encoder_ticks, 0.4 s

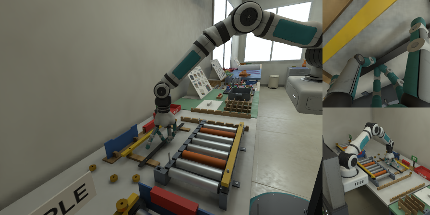R joints -25 61 72 0 47 -154, 652 274 22, 0 0 -100, -100 2 0, 13, tips 0 -15 146, 106 -34 135, 6 13 145, -6 13 145, -106 -34 135. Torso joints 717. Base. Camera 294 873 421, 50 -81 -31, -86 -50 -8
1766,2739,2870,2049,2582,291,13,0,-15,146,106,-34,135,6,13,145,-6,13,145,-106,-34,135,717,0,0,2048

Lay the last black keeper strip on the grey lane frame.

1743,2619,3011,2063,2554,305,0,0,12,125,100,-32,140,-3,-8,130,3,-9,129,-96,-31,142,717,0,0,2048
